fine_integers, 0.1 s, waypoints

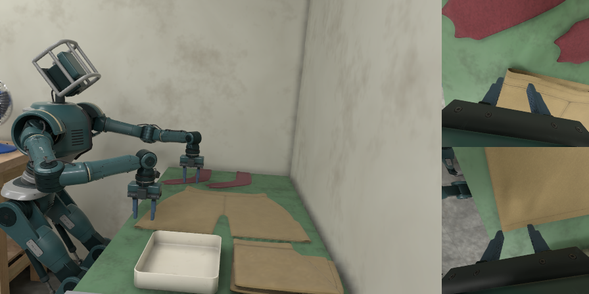R 478 -309 47, -1 0 -100, 100 0 -1, 50. L 592 140 53, 0 -1 -100, 100 -1 0, 50. Base. Camera 762 -1479 551, -2 98 -20, 100 4 7
47830,-30918,4724,-22185,-22162,46,5037,59170,13983,5298,22289,22053,-108,4967,0,0,0

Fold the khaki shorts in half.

47571,-30732,3724,-22046,-22363,68,5037,59288,13822,4298,22044,22253,-107,4967,0,-38,2
